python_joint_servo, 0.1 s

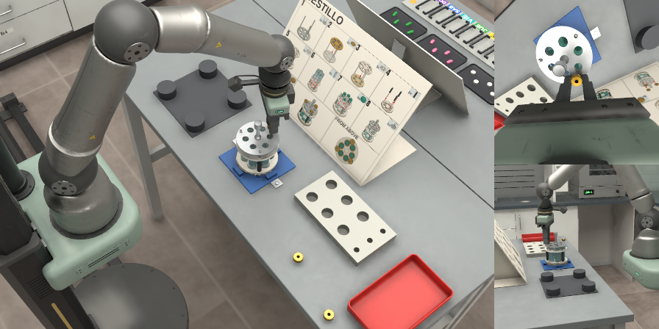R joints 35 22 27 110 -13 50 -156, 493 -102 970, 0 0 -100, 43 90 0, 21. Torso joints 506. Base. Camera -67 -767 2004, 35 47 -81, 81 -59 0
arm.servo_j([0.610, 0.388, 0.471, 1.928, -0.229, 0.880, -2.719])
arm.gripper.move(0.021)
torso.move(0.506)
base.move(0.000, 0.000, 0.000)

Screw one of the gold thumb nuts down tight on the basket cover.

arm.servo_j([0.574, 0.384, 0.427, 1.928, -0.207, 0.875, -2.537])
arm.gripper.move(0.015)
